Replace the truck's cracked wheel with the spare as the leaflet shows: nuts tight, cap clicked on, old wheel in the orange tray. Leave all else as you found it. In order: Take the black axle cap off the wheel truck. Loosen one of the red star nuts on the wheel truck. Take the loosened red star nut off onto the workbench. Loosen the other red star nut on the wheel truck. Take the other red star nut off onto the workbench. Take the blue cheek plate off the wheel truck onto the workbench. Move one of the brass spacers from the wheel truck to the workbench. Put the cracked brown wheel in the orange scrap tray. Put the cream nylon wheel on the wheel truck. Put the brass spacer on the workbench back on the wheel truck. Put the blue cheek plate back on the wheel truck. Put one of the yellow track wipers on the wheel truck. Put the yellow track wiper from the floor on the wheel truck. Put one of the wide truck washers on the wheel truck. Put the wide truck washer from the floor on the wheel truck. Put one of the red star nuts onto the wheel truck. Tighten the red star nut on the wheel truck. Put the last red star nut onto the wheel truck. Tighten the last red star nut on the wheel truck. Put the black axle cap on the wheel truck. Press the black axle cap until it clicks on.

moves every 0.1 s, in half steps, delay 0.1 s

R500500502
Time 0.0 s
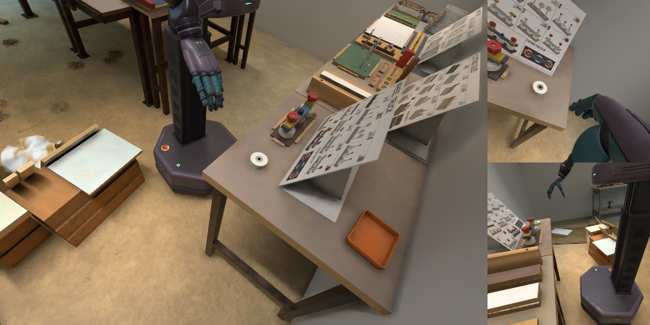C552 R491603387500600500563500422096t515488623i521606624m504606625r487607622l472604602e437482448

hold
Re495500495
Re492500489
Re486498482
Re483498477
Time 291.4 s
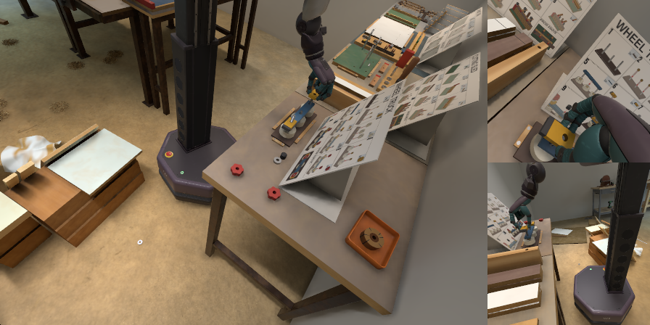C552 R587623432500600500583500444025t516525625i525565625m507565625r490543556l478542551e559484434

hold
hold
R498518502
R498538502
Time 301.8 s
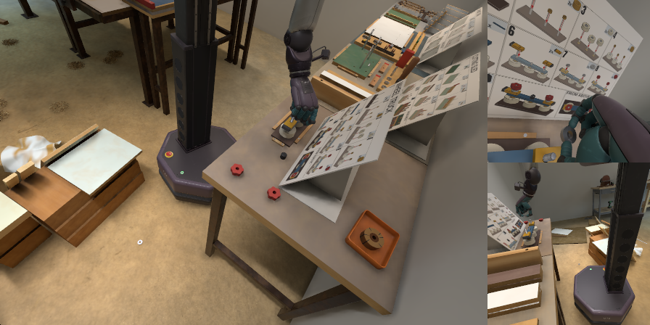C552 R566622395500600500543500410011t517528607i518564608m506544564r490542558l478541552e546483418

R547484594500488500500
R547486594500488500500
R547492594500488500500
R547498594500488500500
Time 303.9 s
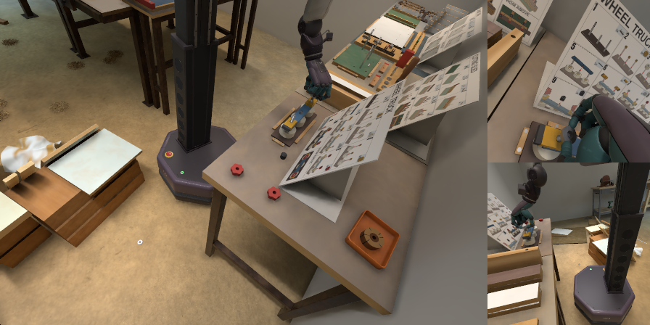C552 R586626432500600500563500422011t517528607i518564608m506544564r490542558l478541552e565487441

R498506502
hold
hold
Rt501503498r500501499
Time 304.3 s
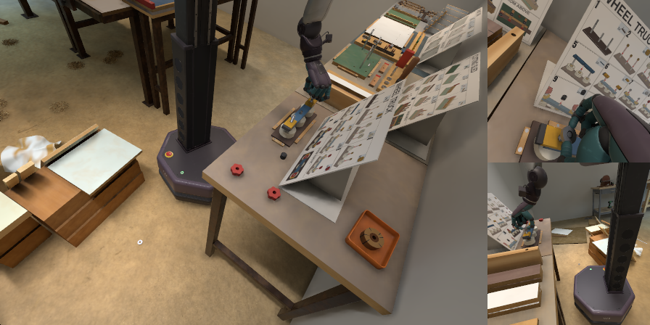C552 R587627432500600500563500422011t517528607i518564608m506544564r490542558l478541552e566489441

hold
hold
hold
hold
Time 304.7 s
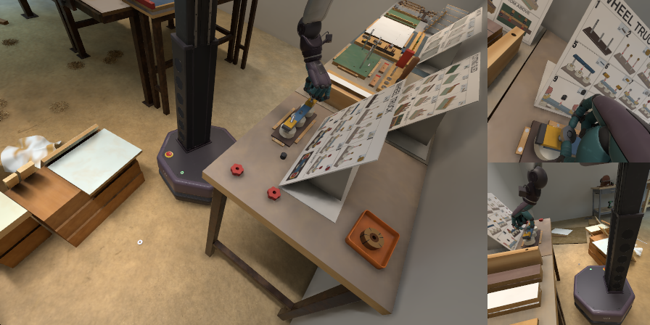C552 R586627432500600500563500422011t517528607i518564608m506544564r490542557l478541552e566489441

R496498499
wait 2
R498512500
R498524502
R498528502
R498522500
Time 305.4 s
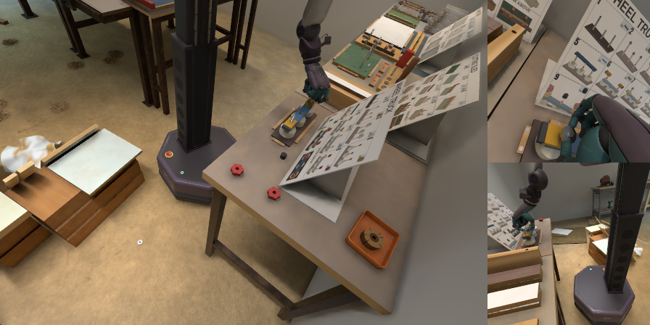C552 R586630432500600500563500422011t517528607i518564608m506544564r490542557l478541552e566491440

R498512500
hold
hold
hold
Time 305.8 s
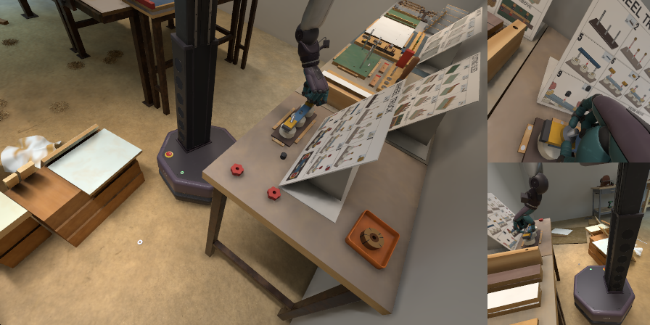C552 R586632432500600500563500422011t517528607i518564608m506544564r490542557l478541552e567494440

Rt500502499i500497499
Rt500501500i500499500
Rt500499500i500501500
Rt500496500i500503500
Rt500494501i500505499
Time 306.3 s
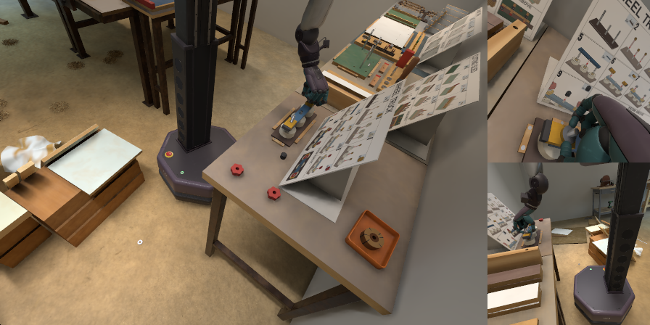C552 R586632432500600500563500422013t517527607i517566608m506544564r490542557l478541552e567494440

Rt499492501i499508500m500499504r500499504l500500502
Rt499496500i499506500m500499507l500500503
Rt499499499m500499507l501498505
Rm500500505r500500502l500499503
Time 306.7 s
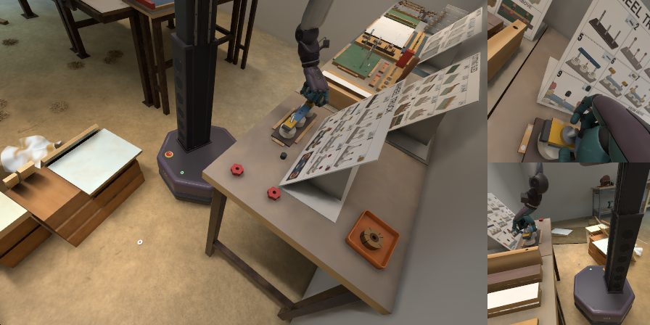C552 R586632432500600500563500422023t517520608i517573608m506543570r490541560l478541554e567494440

Rt500500499r500500502
R496496499m500500502r500500502l500500502
Rr500500502
Rr500500502
R498492502r500500502l501500501
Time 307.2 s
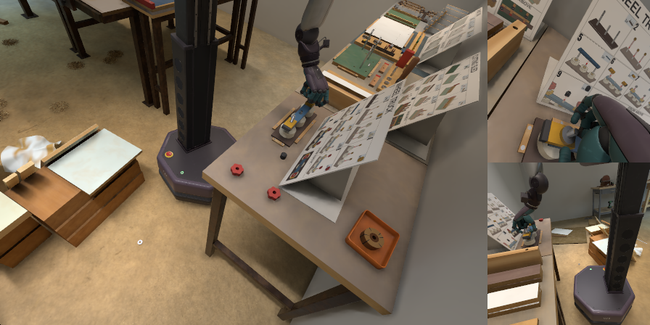C552 R586632432500600500563500422023t516520606i517574608m506543574r490541563l478540558e567493440

R498484502
R498472502r500499501l500499501
R498464500r500499501l500499501
R498452500
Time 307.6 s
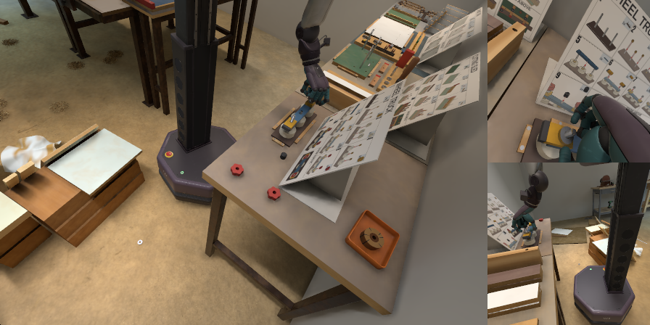C552 R586630432500600500563500422023t517520606i517574608m506543574r490541565l479540559e567491440

R492444499
R473440494500506500500
R445442486500514500500
R419450472500520500500
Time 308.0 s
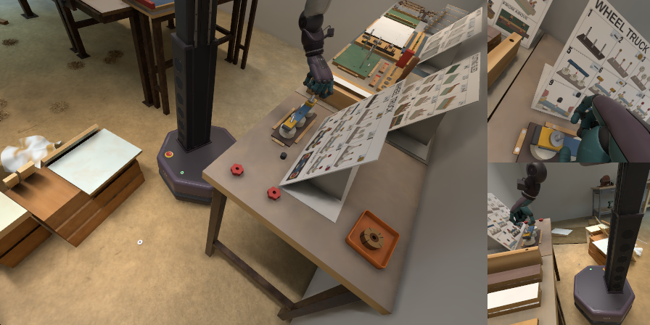C552 R585621432500600500562500422023t517520606i517574608m506543574r490540566l478539560e563483442

R401460459500524500500
R383474441500526500500
R371484427500526500500
R360492417500528500500
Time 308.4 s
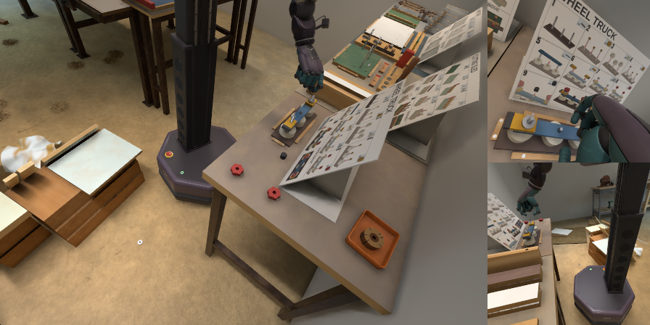C552 R570614426500600500551500414023t517520606i517574608m506543574r490540566l478539560e556476437

R357494414500528500500
R355494414500528500500
R355494414500528500500
R353494414500530500500
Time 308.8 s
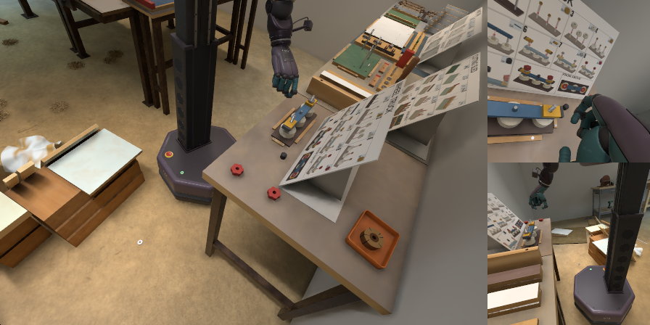C552 R547613412500600500537500407023t517520606i517574608m506543574r490540566l478539560e545476422

R353494414500530500500
R352494418500530500500
R352496422500528500500
R349498429500526500500
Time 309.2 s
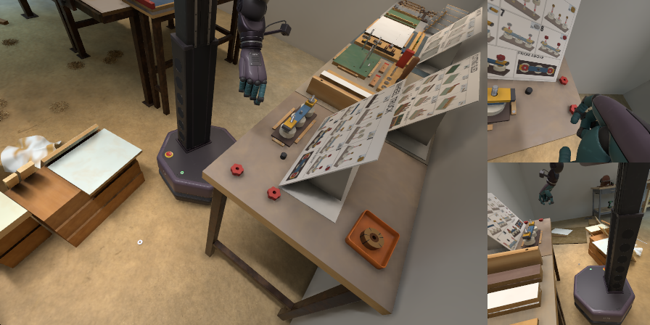C552 R522612397500600500520500402023t517520606i517574608m506543574r490540566l478539560e527475410

R346498435498526502500
R340500444500524502500
R340500448500524500500
R337502454500524500500
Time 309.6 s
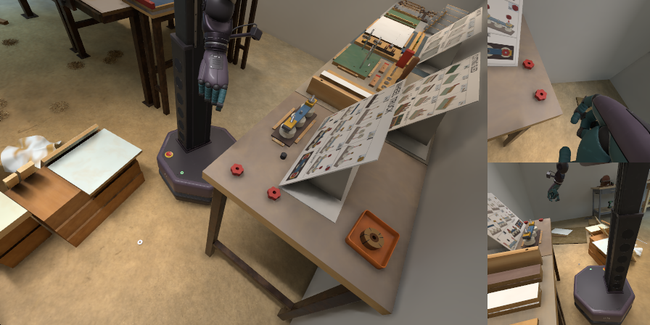C552 R496612385500600500505500400023t517520606i517574608m506543574r490540566l478539560e507475403

R337502456500524500500
R336504458500524500500
R336502458498524500500
R336502460498522502500
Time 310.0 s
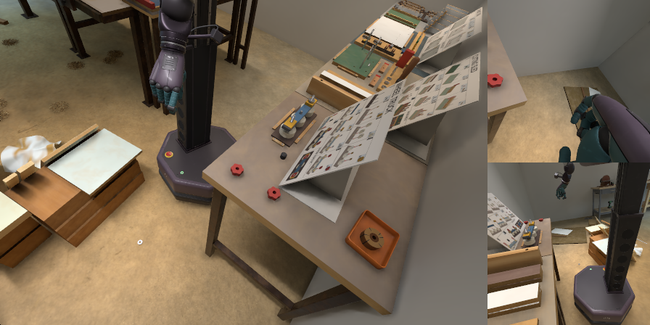C552 R468613378501600500491500400023t517520606i517574608m506543574r490540566l478539560e486475402

R338502460500522502500
R338502460500522502500
R340502459500524500500
R350502462498522500500
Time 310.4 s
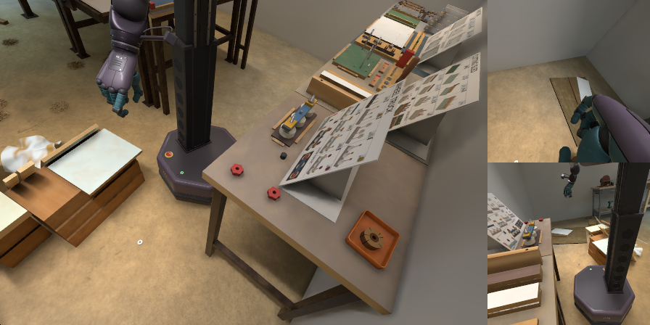C552 R440613370500600500478500403023t517520606i517574608m506543574r490540566l478539560e467478404

R365500466500520500500
R395500475500516502500
R426498483500512502500
R459498492
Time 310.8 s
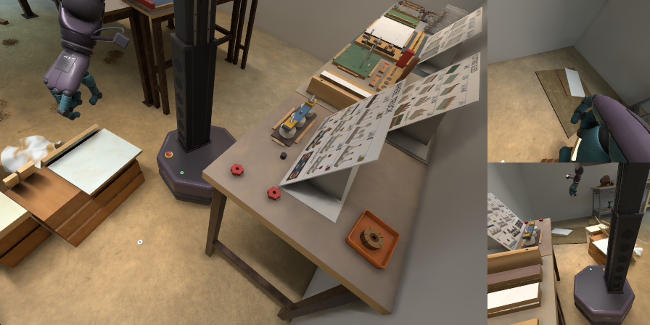C552 R416614364501600500466501406023t517520606i517574608m506543574r490540566l478539560e452481410

hold
R496498499
hold
hold
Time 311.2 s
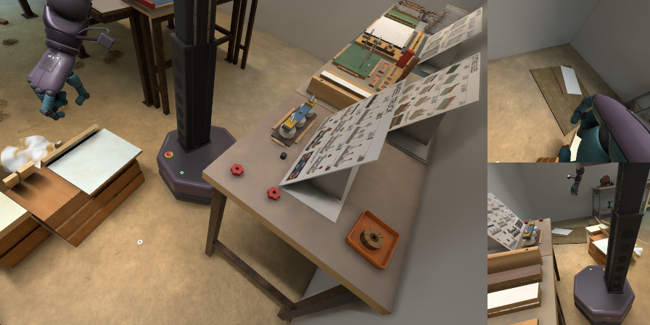C552 R411614363500600500463500407023t517520606i517574608m506543574r490540566l478539560e449482411

hold
hold
R504500503
R506500503
hold
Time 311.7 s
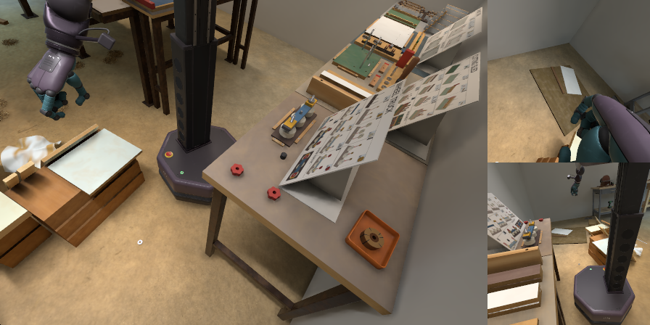C552 R411614363500600500463500407023t517520606i517574608m506543574r490540566l478539560e449483411

hold
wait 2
R502502502
R502508502e500512500
R502518502e500520500
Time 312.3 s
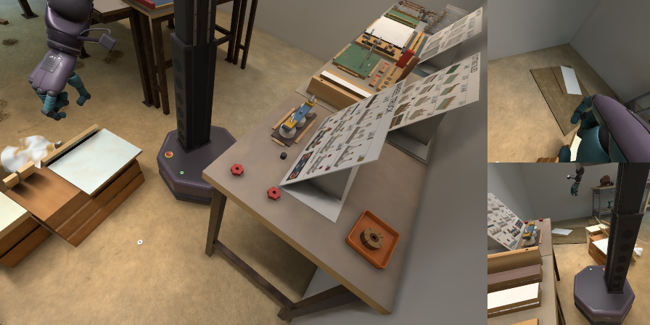C552 R411614363500600500463500407023t517520606i517574608m506543574r490540566l478539560e449483411

R502526502e500530502
R502534500e500536502
R500542502e498544502
R500548502e498550500
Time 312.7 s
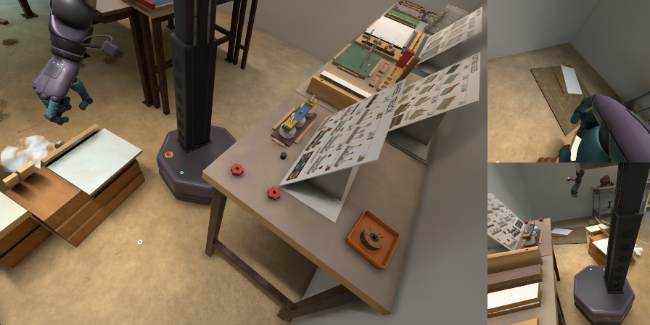C552 R411618363500600500463500407023t517520606i517574608m506543574r490540566l478539560e449487411

R500556502e498556498
R502562502e499564494
R502558502e501560496
R502556502e500558498
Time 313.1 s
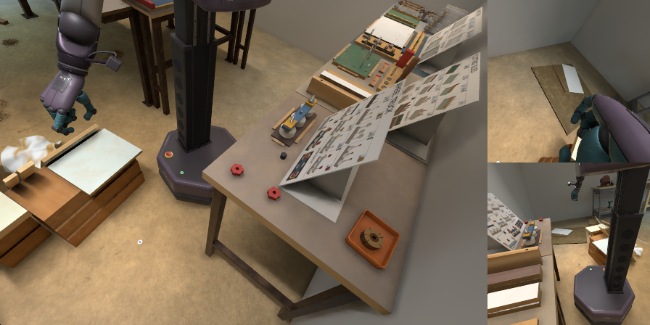C552 R411628363500600500463500407023t517520606i517574608m506543574r490540566l478539560e449496410

R502554500e500556500
R502556502e500558498
R500552502e500554500
R500550502e500554500
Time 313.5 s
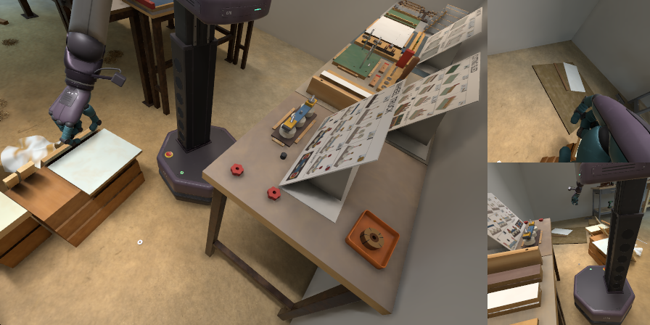C552 R412638363500600500463500407023t517520606i517574608m506543574r490540566l478539560e449506410

R500550500e500554500
R502550502e500552500
R502550502e500552500
R502552502e498554500
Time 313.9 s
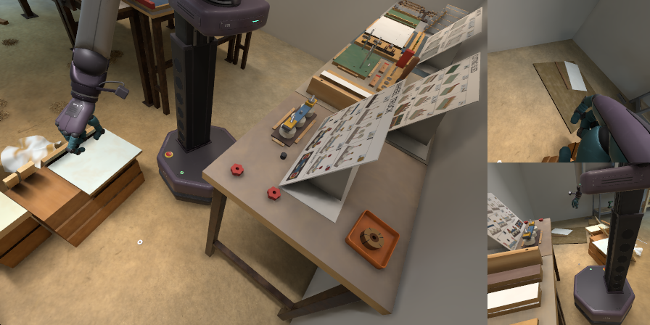C552 R411647363500600500463500407023t517520606i517574608m506543574r490540566l478539560e449515410

R502550502e498554500
R500550502e498552500
R500548502e500550500
R500548502e500552500
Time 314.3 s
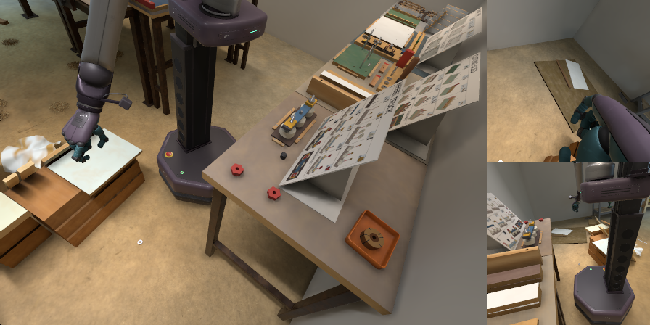C552 R412656363500600500463500407023t517520606i517574608m506543574r490540566l478539560e449524410

R502548500e500552500
R502548500e500552500
R502548500e500552500
R500552502e498554500
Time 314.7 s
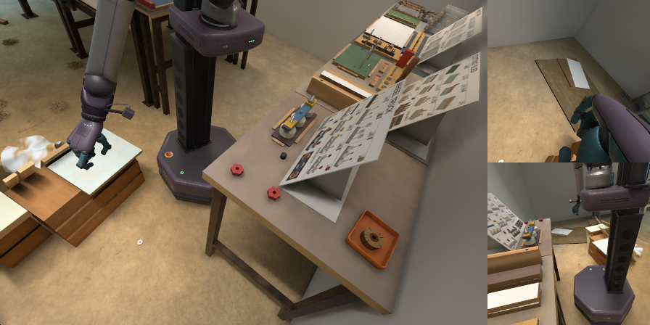C552 R411664363500600500463500407023t517520606i517574608m506543574r490540566l478539560e449533410

R500550502e498552500
R500548502e498550500
R502546502e500548500
R502546502e500550500
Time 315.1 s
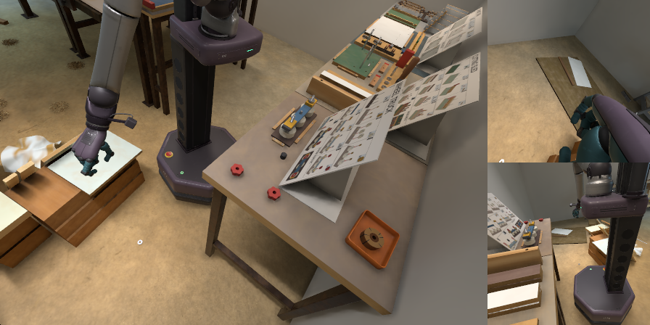C552 R411673363500600500463500407023t517520606i517574608m506543574r490540566l478539560e449541410

R502546502e500550500
R500546500e500550500
R500550502e500552500
R500552502e500554500
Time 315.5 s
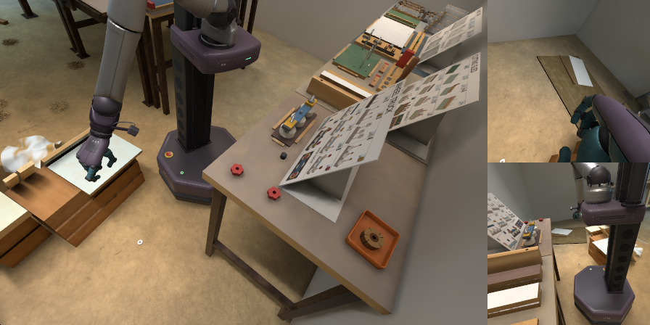C552 R411681363500600500463500407023t517520606i517574608m506543574r490540566l478539560e449550410

R502552502e500554500
R502550500e500552500
R502548500e500550500
R500550502e498552500
